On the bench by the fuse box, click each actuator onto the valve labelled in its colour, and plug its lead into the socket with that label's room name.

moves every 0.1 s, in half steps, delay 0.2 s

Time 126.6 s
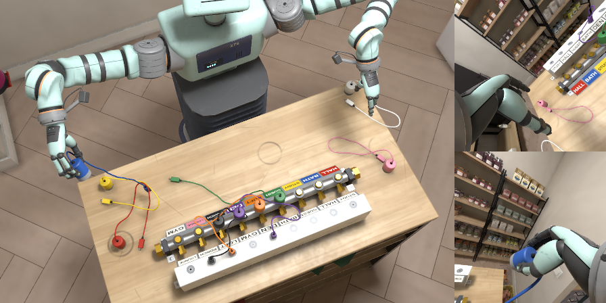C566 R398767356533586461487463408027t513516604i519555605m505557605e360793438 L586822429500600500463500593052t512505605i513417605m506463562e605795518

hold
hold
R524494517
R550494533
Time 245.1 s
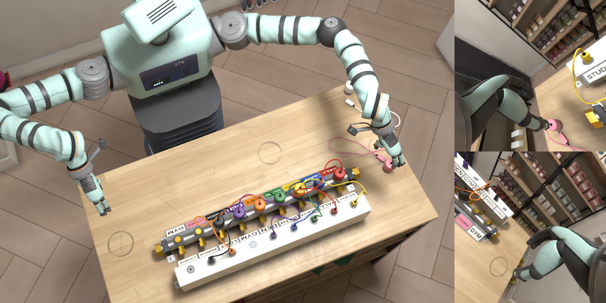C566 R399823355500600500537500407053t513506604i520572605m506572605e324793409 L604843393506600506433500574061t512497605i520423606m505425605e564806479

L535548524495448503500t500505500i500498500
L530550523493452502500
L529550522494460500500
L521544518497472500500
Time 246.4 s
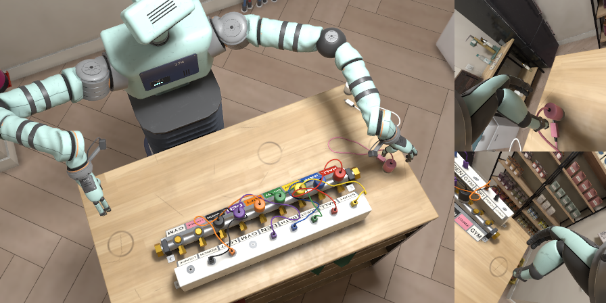C566 R400823355500600500537500407053t513506604i520572605m506572605e324793409 L618865402500600500402500519061t513497605i520424605m506424605e564814475

L500542500501504498500t500497500i500504500m500505500
L500550500t500497500i500504500m500505500
L499550502498502499500t500497500i500505500m500505500
L499542502t500497500m500505500
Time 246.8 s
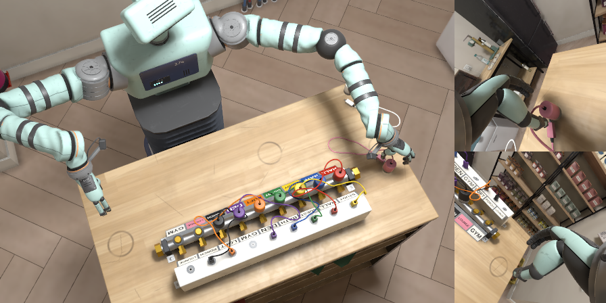C566 R399823355500600500537500407053t513506604i520572605m506572605e324793409 L618873402500600501402500521054t513494605i520428605m505429605e564817474

L499530502t500497500i500505500m500505500
L499520502t500497500i500505500m500505500
L497510503t500496500i500505500m500505500
Lt500496500i500505500m500505500
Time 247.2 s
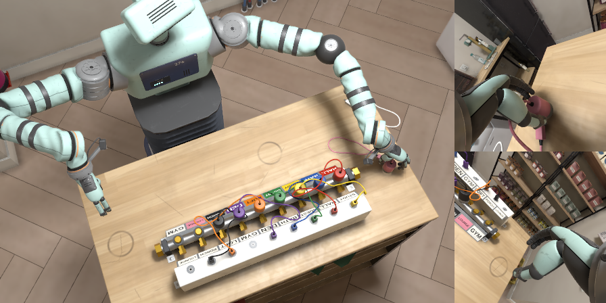C566 R400823355500600500537500407053t513506604i520572605m506572605e324793409 L618882402500600500402500521044t513491605i520434605m505435605e564821473

Lt500496500i500505500m500505500
Lt500495500i500505500m500505500
Lt500495500i500505500m500505500
Lt500499500i500506500m500501500
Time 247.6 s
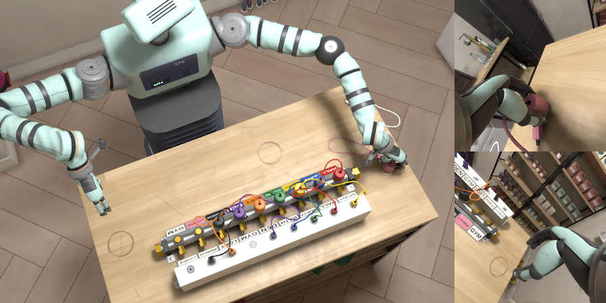C566 R400823355500600500537500407053t513506604i520572605m506572605e324793409 L618883402500600500402500521034t513487605i520440605m505441605e564821473

Lt500494499i500503499m500503499
Lt501483496i499507498m500507497
Lt502473492i499510496m499511495
Lt501479495i499509498m499509497
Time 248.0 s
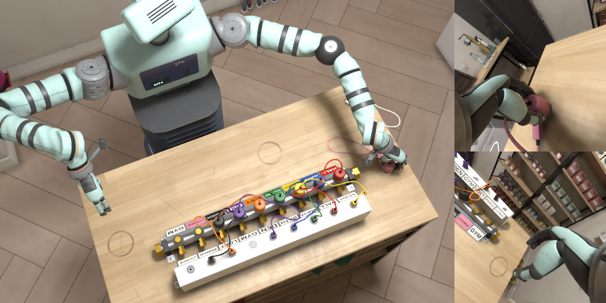C566 R400823355500600500537500407053t513506604i520572605m506572605e324793409 L618883402500600500402500521030t513486605i520443606m505443605e564821473

Li499510497
Lm500510496
L497492500t502479495i498511497
L495476503t502479494
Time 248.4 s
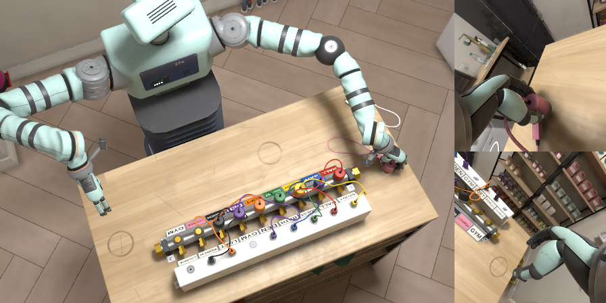C566 R400823355500600500537500407053t513506604i520572605m506572605e324793409 L618883402500600500402500521028t513483604i521443605m505443605e564821474

L492458506t502478494
L484440513m500511496
L472426518t502476493i498512496
L458418525t502473492i498514496m500513495
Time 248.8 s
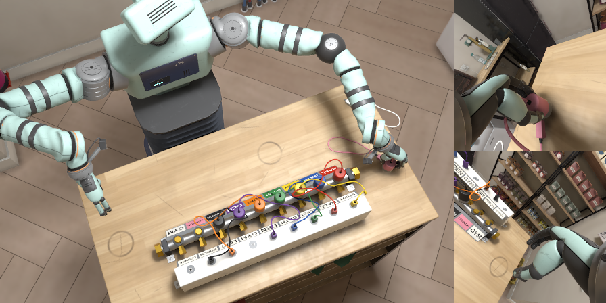C566 R400823355500600500537500407053t513506604i520572605m506572605e324793409 L617878402500600500402500521028t513483604i520443605m505443605e565817477

L446418530
L436422535500504500500
L430428540500508500500t502473491
L424436543502512501500
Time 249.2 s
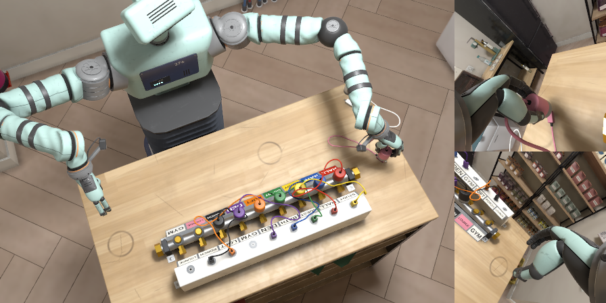C566 R400823355500600500537500407053t513506604i520572605m506572605e324793409 L607861408501600499402501522028t513484604i520443605m505444605e565808488

L420440545502514501500
L416446544502514501500
L414448540500516503500
L411452535500516503500
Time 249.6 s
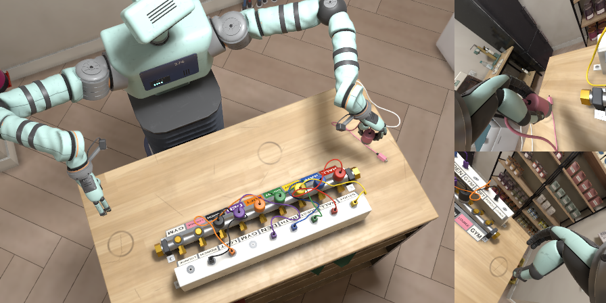C566 R400823355500600500537500407053t513506604i520572605m506572605e324793409 L591848417502600499405502530028t513483604i520443605m505443605e564800501

L406454531502516501500
L404456524502516501500
L402458517502516501500
L399460509503514503500
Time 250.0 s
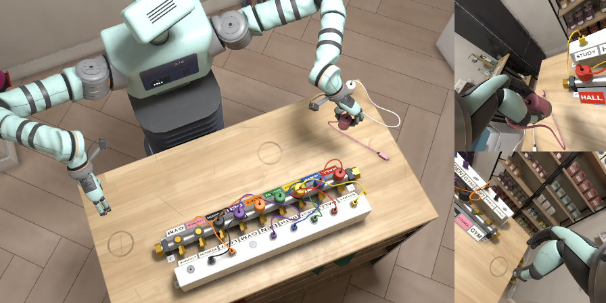C566 R400823356500600500537500407053t513506604i520572605m506572605e324793409 L571838424502600499409502542028t513483604i520443605m505443605e561797509

L399462501500514503500
L399466496500516503500
L397468492502516501500e500478445
L397470486502516501500
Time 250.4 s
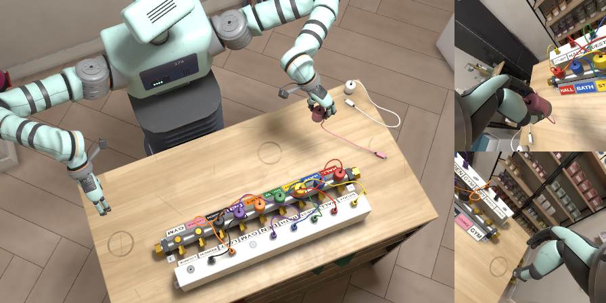C566 R399823355500600500537500407053t513506604i520572605m506572605e324793409 L552831425501600499414502550028t513483604i520443605m505443605e561795506

L398470482502516501500
L397472476502516501500
L397474473499516502500
L400478470499516502500
